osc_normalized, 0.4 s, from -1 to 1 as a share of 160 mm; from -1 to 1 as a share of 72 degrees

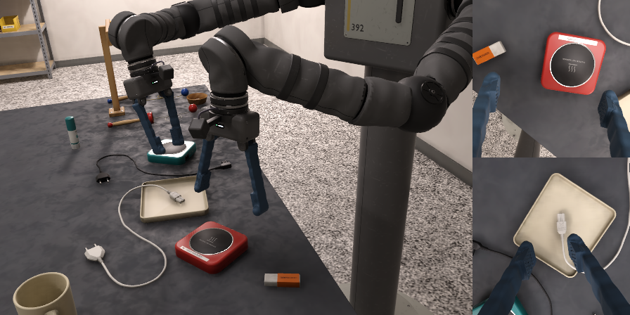R 580 -226 133, -2 29 -96, 99 11 1, 42. L 641 44 129, 9 1 -100, 12 -99 0, 124. Camera 1120 596 565, -60 -66 -44, -72 69 -6

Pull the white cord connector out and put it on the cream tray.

[-0.003, -0.001, 0.000, 0.000, 0.000, 0.000, 0.33, 0.000, 0.000, 0.000, 0.000, 0.000, 0.000, -1.00]
